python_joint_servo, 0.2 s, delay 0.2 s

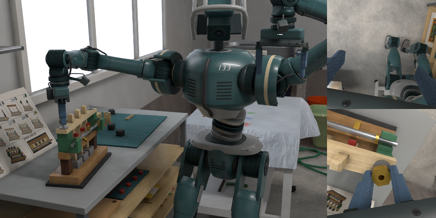R joints 113 61 -103 87 -80 97 -114, 484 -382 238, 1 0 -100, 66 75 0, 27. L joints -6 124 45 109 -43 107 -137, 299 297 419, 0 0 -100, 0 -100 0, 110. Torso joints 406. Base. Camera 1412 558 613, -83 -49 -26, -50 87 -2
right.servo_j([1.975, 1.065, -1.805, 1.519, -1.389, 1.698, -1.984])
right.gripper.move(0.027)
left.servo_j([-0.098, 2.165, 0.781, 1.908, -0.756, 1.873, -2.399])
left.gripper.move(0.110)
torso.move(0.406)
base.move(0.000, 0.000, 0.000)

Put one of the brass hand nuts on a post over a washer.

right.servo_j([1.956, 1.071, -1.808, 1.527, -1.397, 1.678, -1.982])
right.gripper.move(0.017)
left.servo_j([-0.099, 2.166, 0.781, 1.907, -0.755, 1.872, -2.399])
